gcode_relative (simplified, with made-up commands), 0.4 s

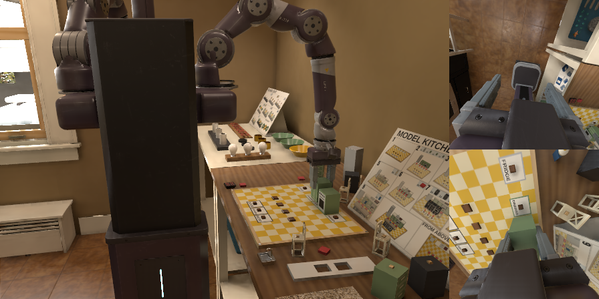R 15 -525 83, 1 1 -100, 0 -100 -1, 47. L 451 98 256, 0 0 -100, 0 -100 0, 94. Base. Camera -904 -56 493, 95 -15 -28, -16 -99 -2

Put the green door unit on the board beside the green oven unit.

T1 G91 G1 X-0.5 Y0.4 Z-1.6 A-0.1 B0.1 C0.3 S35.1
